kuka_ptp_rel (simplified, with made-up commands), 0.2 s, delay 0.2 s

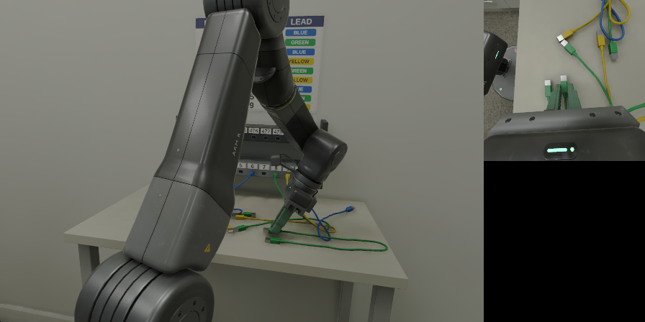R joints 1 35 86 26 74 -127, 488 26 825, -19 42 -89, 91 42 0, 12. Torso joints 313. Base. Camera -145 -244 1144, 84 50 -22, 51 -86 3

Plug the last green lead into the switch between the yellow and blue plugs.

PTP_REL {A1 -4.32, A2 -5.04, A3 2.02, A4 -2.14, A5 -5.08, A6 18.24}
GRIP(0.4)
